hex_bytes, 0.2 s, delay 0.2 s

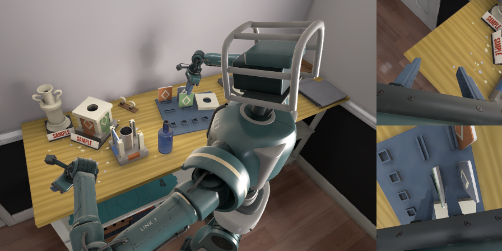R 73 841 1126, -17 98 -4, -24 0 97, 23. L -373 787 488, -58 76 29, 44 0 90, 70. Base. Camera 968, 6 70 71, 100 -9 0

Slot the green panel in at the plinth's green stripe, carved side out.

7F07FF857800800800C9C8008008008008008005D7800800800
